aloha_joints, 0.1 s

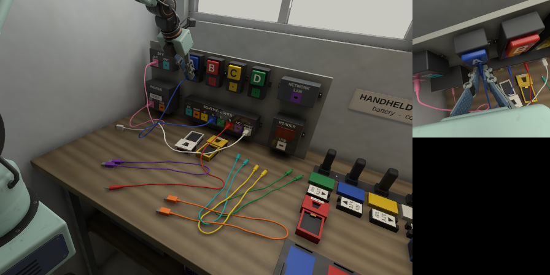R joints -37 43 -39 81 36 32 -13, 738 133 1035, 56 2 -83, 3 -100 -1, 11. Torso joints 365. Base. Camera -10 -394 1307, 75 42 -52, 53 -84 8
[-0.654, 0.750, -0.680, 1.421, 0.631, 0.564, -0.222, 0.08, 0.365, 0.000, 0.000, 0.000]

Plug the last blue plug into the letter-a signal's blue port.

[-0.642, 0.768, -0.675, 1.392, 0.637, 0.553, -0.221, 0.04, 0.365, 0.000, 0.000, 0.000]
